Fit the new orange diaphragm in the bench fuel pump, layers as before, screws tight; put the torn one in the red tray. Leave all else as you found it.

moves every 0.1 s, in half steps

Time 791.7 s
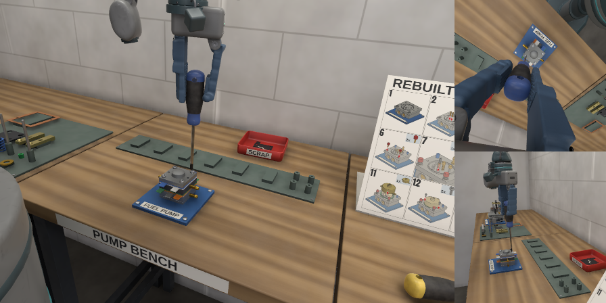C525 R484539385499600500400499504031e435411333

R510496486500372498500
R512496488502372498500
R512496492501374498500
R512498497501374498500
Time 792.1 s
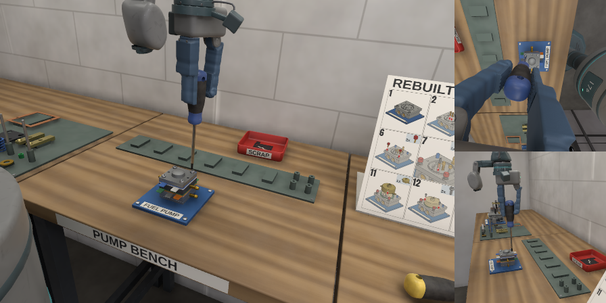C525 R487539383500600500443500418031e436411332

R513498500502374499500
R515498503502374499500
R514498505501374498500
R510496508502382498500
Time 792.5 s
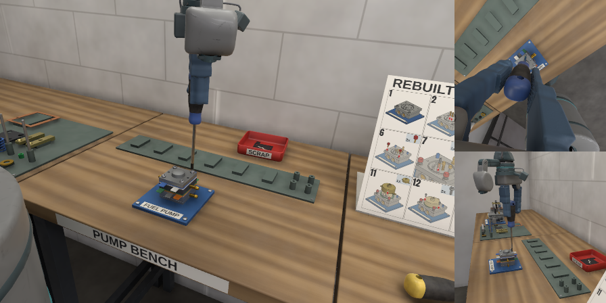C525 R491539384499600500529500404031e438412334

R505496507500422498500
R499498502501468498500
hold
hold
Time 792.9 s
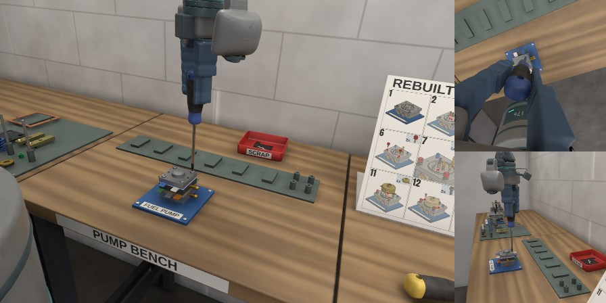C525 R491539385500600500551500414031e438412334

hold
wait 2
R497498498500498500500
R497504498
R497508498500508500500
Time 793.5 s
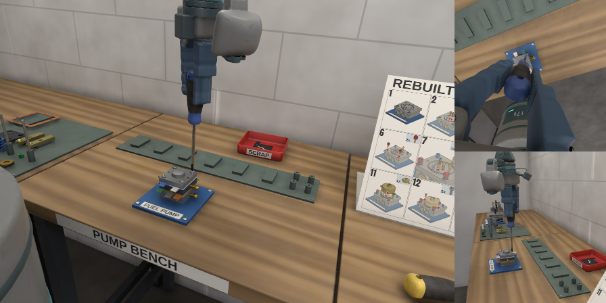C525 R491540385500600500551500414031e438412334

R491508495500550500500
R487502490499596502500
R483500490499622502500
R481500494500626502500
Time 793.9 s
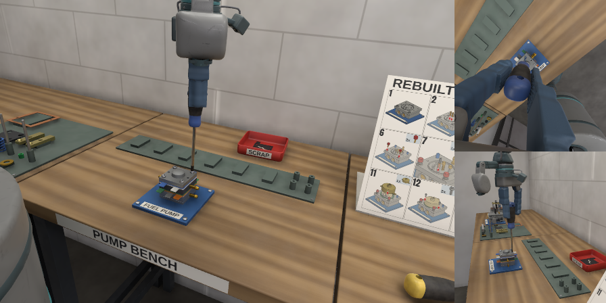C525 R489540384500600500498500400031e438412334

R480500500498626502500
R482500502499626502500
R483500506499628503500
R485500507501628502500
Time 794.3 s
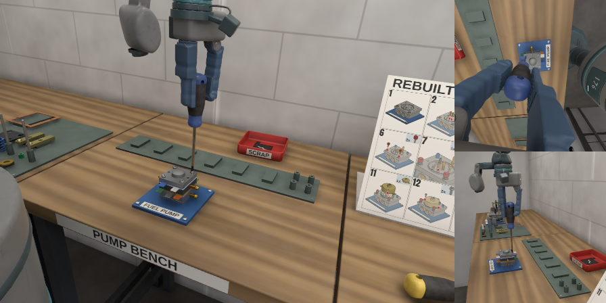C525 R486540384500600499421500439031e436412334

R489500511502626501500
R491500514502626501500
R495500515502628500500
R498500516502628500500
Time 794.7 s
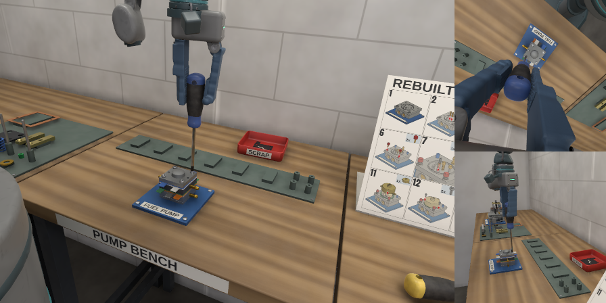C525 R485540387500600499403500524031e436412335

R501500514502626500500
R506500513502626499500
R509500511502626499500
R511500509501626498500
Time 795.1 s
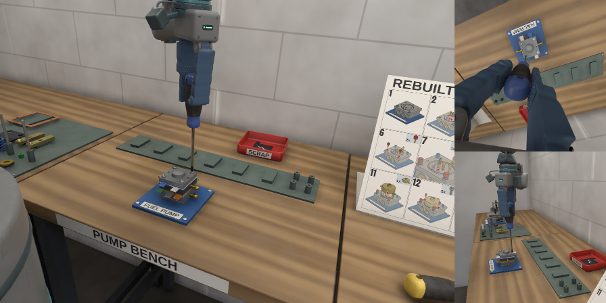C525 R486540390499600499459500591031e437413337

R513500506499628497500
R514500503498628498500
R516500498498626498500
R515500494500626498500
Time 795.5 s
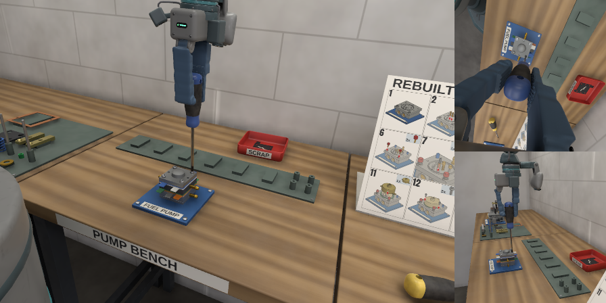C525 R489541391499600500545501589031e439414338

R513500489499628498500
R511500488499620498500
R506500492498576499500
R502500496496530498500
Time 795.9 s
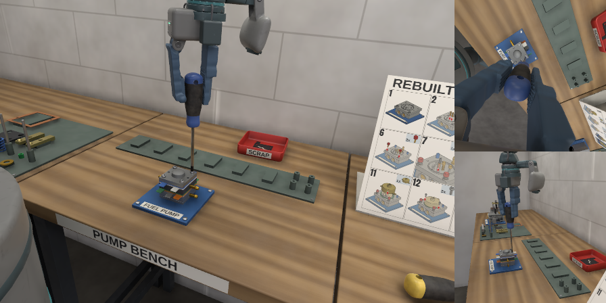C525 R491541389499600501595501532031e440414337

hold
hold
R497492497
R497486497501490498500
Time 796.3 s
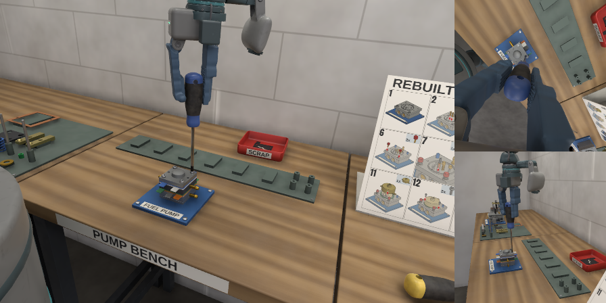C525 R491541389499600500596501530031e440414337

R492486499501450498500
R486492504500404500500
R481496507500378500500
R482498504501374498500
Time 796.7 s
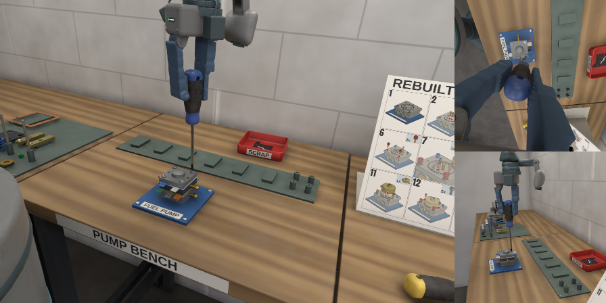C525 R489539390500600500565501576031e438413337

R482498500503374500500
R481496494503374501500
R483496492502374500500
R486498488502374500500
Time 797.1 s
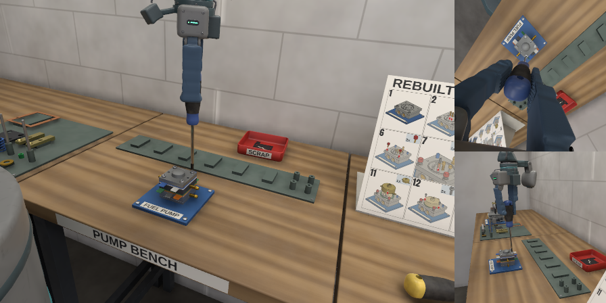C525 R486539390500600500481500598031e436412336

R486498487500374500500
R491496485500374500500
R495496484501374498500
R497498481502374499500
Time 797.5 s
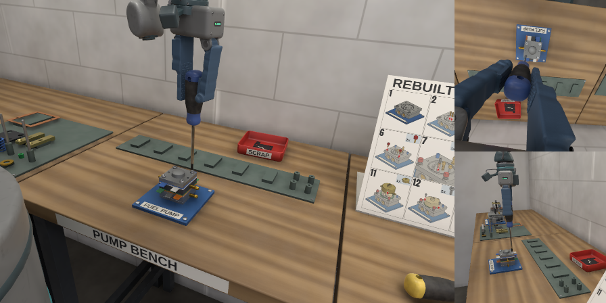C525 R484539387499600500412499547031e435411334

R502498483500374500500
R504498484500374500500
R510498488500374498500
R510496490502374498500
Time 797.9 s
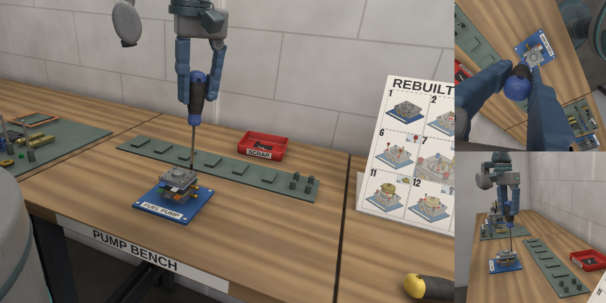C525 R486539384499600500408499460031e435411333

R512496492501374498500
R514498495501374498500
R514498501502374499500
R513496502502374499500
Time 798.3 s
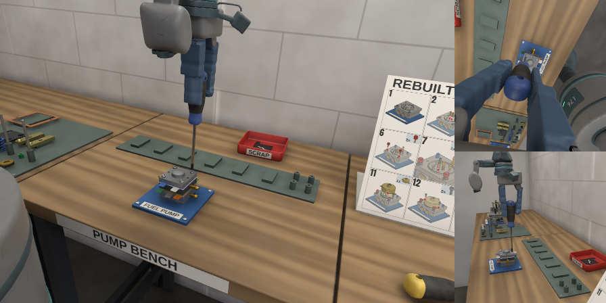C525 R489539384499600500474500403031e437412333

R512496505501374498500
R508496508502380498500
R505498507502422498500
hold
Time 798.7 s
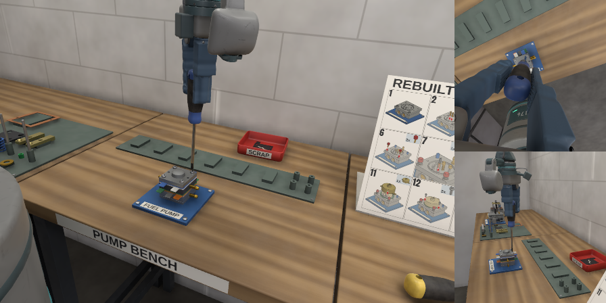C525 R491539385500600500549500413031e438412334

R497498498501496498500
hold
R497498498500498500500
hold
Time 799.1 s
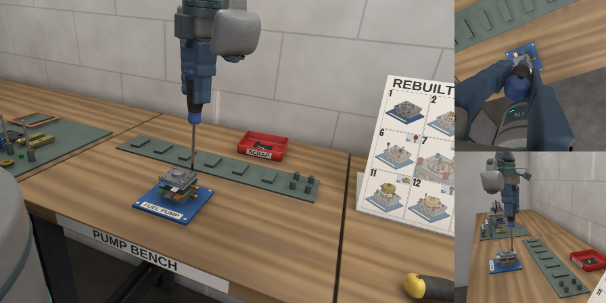C525 R491539385500600500551500414031e438412334

hold
hold
R497498498
R497504498
R497510498500508500500
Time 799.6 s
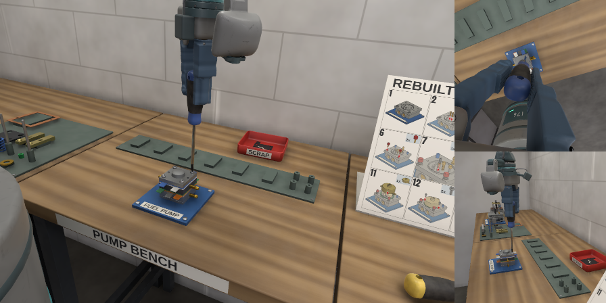C525 R491540385500600500551500414031e438413335

R494508494500550500500
R487504490499596502500
R483502490497622501500
R481502494498626502500
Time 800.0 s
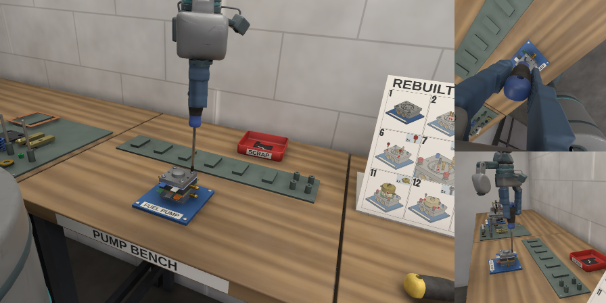C525 R490541384500600500498500400031e438412334

R480502498498626502500
R482502500500628502500
R482502504501628502500
R484502508500628503500
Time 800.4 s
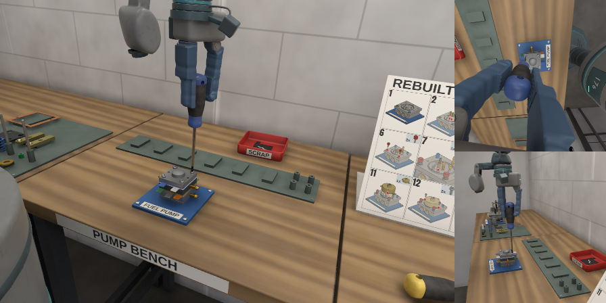C525 R486541384501600500421500439031e436412334

R487502513500626503500
R491502514502626501500
R495502513502628500500
R498502514502628500500
